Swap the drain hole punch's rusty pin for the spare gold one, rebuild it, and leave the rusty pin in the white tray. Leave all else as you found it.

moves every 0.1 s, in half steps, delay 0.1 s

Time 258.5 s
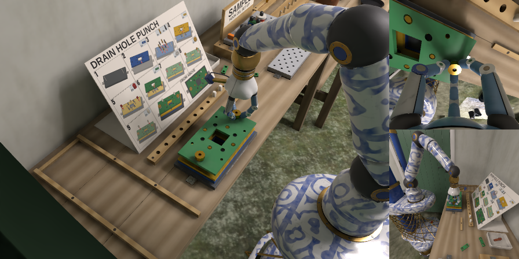C548 R537677425500600499575500566021t500482646i517509646m484509646e566571362

R499498501500616500500e467516476
R499498501500616500500
R500500503500614500500
R501500501500606500500i479491489m516487490
R501498501500568500500
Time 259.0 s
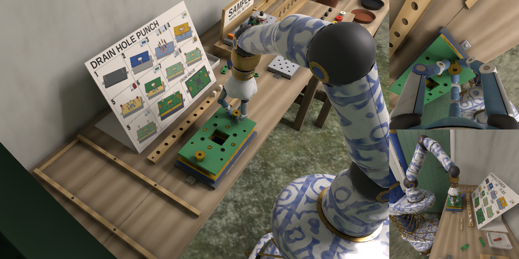C548 R536677425500600500592500462021t500482646i518507646m486511646e558575357

Rt501515493i478493489m514485490
Ri477494488m513484490
hold
Rt501515493i477496489m514483490
hold
Rt501515492i478497489m514482489
R501498499
hold
Rt501515493m514481489
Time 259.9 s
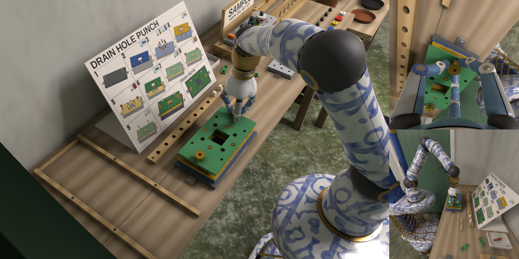C548 R537677425500600500577500437020t500482646i517506645m485510646e555577355

Rt501515493i478498490
Rt501516492
Rt501508496i489498495m508492495
Rt500500499i500499500m501501500
Rt500499500i501500500m500501500
R501498499501502499500t500499500i501501500m499501500
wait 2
R500490500
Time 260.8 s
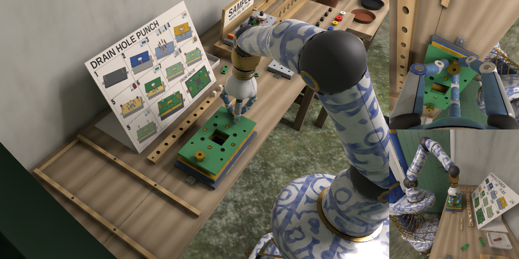C548 R537677425500600500577500436025t500479647i520506646m484512646e555577354

R500472500
R503462506500478500500t500502499
R510464515500440500500t500501500i499501500m499500500
R509472523500412500500t500499500i499502500
R503480525499400499500i499503500m498499500
